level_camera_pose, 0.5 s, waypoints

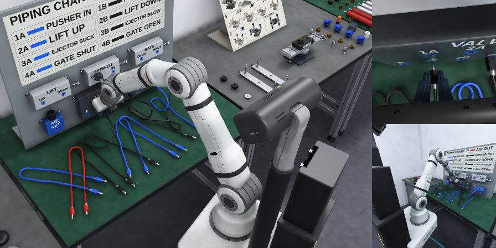R -280 1152 1254, -31 88 35, 75 0 66, 11. Base. Camera 1222, 3 69 72, 100 -4 0
R430788563469588535575500566011 B500500500

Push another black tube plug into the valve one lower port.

R428788566469588536575500566000
